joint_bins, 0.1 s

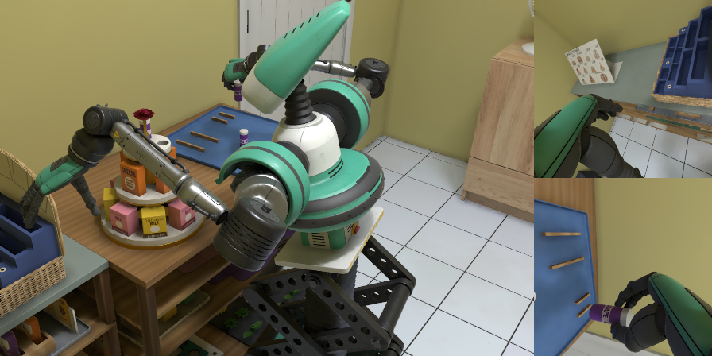R joints 106 96 -83 125 49 -66 2, 510 -468 976, 23 -67 -71, 95 32 0, 21, tips 15 30 124, 24 65 125, 6 65 125, -10 42 56, -22 42 51. L joints 73 123 -31 120 95 -82 44, 359 490 1089, -1 0 -100, -81 -59 1, 96, tips 15 12 123, 21 -106 124, 4 -106 125, -13 -107 122, -28 -104 102. Torso joints 164. Base. Camera -412 1175 1753, 38 -77 -52, -89 -45 2

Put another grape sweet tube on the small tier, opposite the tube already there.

130 121 134 134 131 117 131 16 128 128 128 128 128 128 128 128 128 128 128 128 128 128 128 128 128 128 128 128 128 128 255 128 128 128 128 128 128 128 128 128 128 128 128 128 128 128 128 128 128 128
